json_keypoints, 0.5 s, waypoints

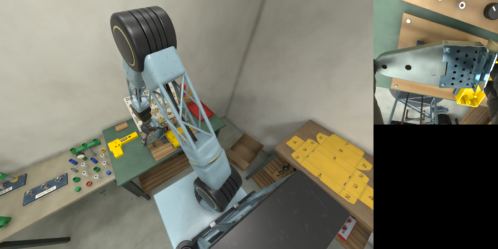R 584 102 94, -2 -6 -100, 30 -95 6, 152, tips 0 -94 175, 30 87 178, 0 86 178, -30 86 178. Base. Camera 6 164 875, 55 -32 -77, -51 -86 0
{"arm": {"points": [586.1, 109.9, 214.0, 558.1, 184.3, 89.6, 609.3, 20.1, 99.1], "thumb": [0.0, -93.9, 174.9], "index": [30.3, 86.5, 177.8], "middle": [0.0, 86.1, 178.0], "ring": [-30.3, 85.8, 178.1]}, "base": [0.0, 0.0, 0.000]}

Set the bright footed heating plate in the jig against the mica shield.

{"arm": {"points": [578.7, 82.9, 195.9, 569.0, 156.2, 71.4, 578.8, -5.5, 81.2], "thumb": [0.0, -53.4, 185.0], "index": [30.3, 67.0, 182.5], "middle": [0.0, 65.5, 182.6], "ring": [-30.3, 65.2, 182.7]}}
